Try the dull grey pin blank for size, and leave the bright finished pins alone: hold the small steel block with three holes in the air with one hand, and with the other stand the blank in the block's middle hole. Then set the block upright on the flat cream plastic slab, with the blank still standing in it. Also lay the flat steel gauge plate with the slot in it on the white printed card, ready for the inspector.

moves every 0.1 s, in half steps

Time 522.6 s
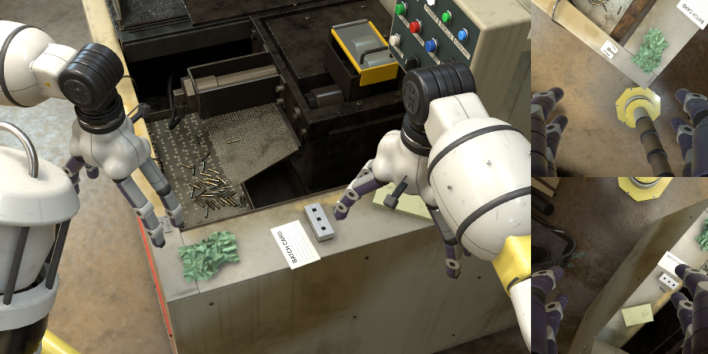C549 R565748435500600500417500556202t529383735i529616735m471616735r471384735e589684321 L428764463500600500583500444202t529617735i529383735m471383735r471617735e315698495

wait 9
Rt500496499i500504499m500498500r500502500
Rt500484492i500513494
Ri500513494m500487504r500513504
Ri500512494m500487504r500513504
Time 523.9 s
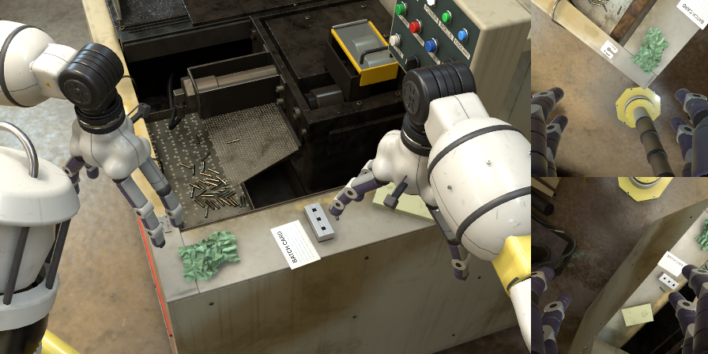C549 R565748435500600500417500556202t529368727i529629729m471608737r471392737e589684321 L428764463500600500583500444202t529617735i529383735m471383735r471617735e315698495

Rt500497499m500487504r500513504
Rm500486503r500514503
Rm500486503r500514503
Rm500486503r500514503
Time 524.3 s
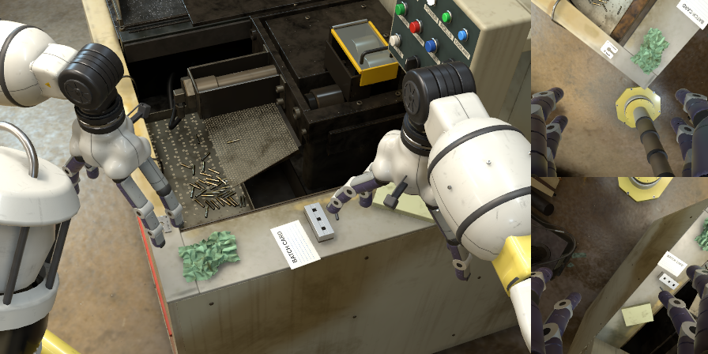C549 R565748435500600500417500556202t529367727i529633727m471593741r471407741e589684321 L428764463500600500583500444202t529617735i529383735m471383735r471617735e315698495

Rm500486502r500514502
Rm500486502r500514502
Rt500499499m500486501r500514501
Rt500498499m500486501r500514501
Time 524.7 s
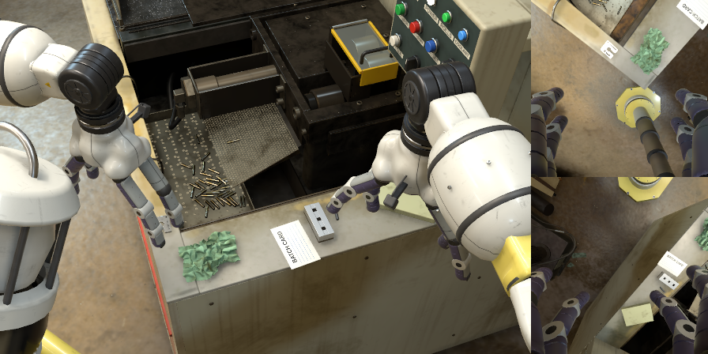C549 R565748435500600500417500556202t529366727i529633727m471573743r471427743e589684321 L428764463500600500583500444202t529617735i529383735m471383735r471617735e315698495

Rm500486501r500514501
Rm500488500r500512500 Lt500494500i500506500m500506500r500494500
R499502504501504502500 L506502502500496500500t500488500i500512500m500512500r500488500
R498506508500508506500m500495499r500505499 L514504504500490500500t500489500i500511500m500511500r500488500
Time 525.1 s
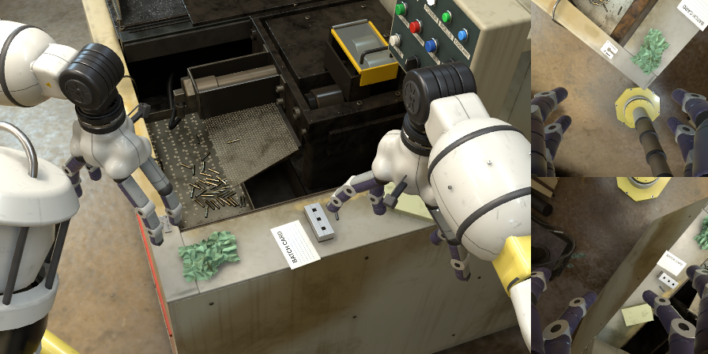C549 R565748436499600501418499558202t529365726i529633727m471560743r471440743e589684321 L428764463500600500584500446188t529607735i529393735m471393735r471607735e315698495

R497514512501514513500m500496499r500504499 L527508507500482500500t500492500i500511500m500511500r500489500
R493520517502518517500m500496499r500504499 L539510508500474500500t500494500i500511500m500511500r500489500
R490526520505524522500m500496499r500504499 L549512511500468500500t500495500i500511500m500511500r500489500
R489526524504528524500t500500501m500496499r500504499 L555512512500464500500t500494500i500511500m500511500r500489500
